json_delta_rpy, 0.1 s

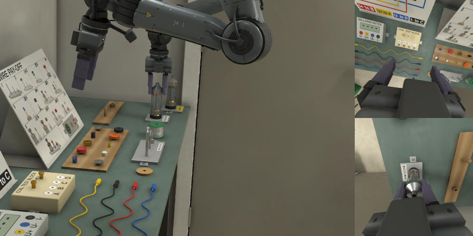R 371 -453 111, 0 1 -100, 94 34 0, 40. L 323 260 305, 19 5 -98, 25 -97 0, 94. Base. Camera -297 1542 641, 27 -92 -29, -95 -30 6

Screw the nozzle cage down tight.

{"right": {"rotation": {"roll": -0.1, "pitch": 0.0, "yaw": -11.7}, "grip": 0.33}}
